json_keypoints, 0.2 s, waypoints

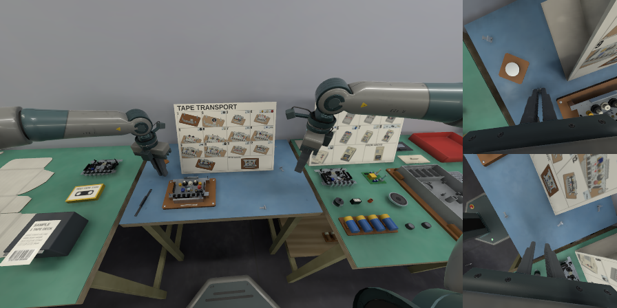R 488 -281 134, 0 0 -100, 83 -56 0, 24. L 587 265 21, 0 0 -100, -24 -97 0, 10. Base. Camera 137 -6 557, 71 -5 -70, -7 -100 0
{"right": {"points": [488.5, -280.4, 254.2, 469.9, -268.4, 134.3, 506.4, -293.4, 134.2]}, "left": {"points": [587.0, 264.6, 140.7, 583.3, 250.6, 20.6, 590.4, 279.3, 20.7]}, "base": [0.0, 0.0, 0.000]}

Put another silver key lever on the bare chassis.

{"right": {"points": [488.6, -281.3, 254.1, 469.9, -269.3, 134.1, 506.4, -294.3, 134.1]}, "left": {"points": [587.0, 265.1, 140.7, 584.5, 255.2, 20.7, 589.3, 274.6, 20.7]}, "base": [-0.5, -0.7, 0.000]}
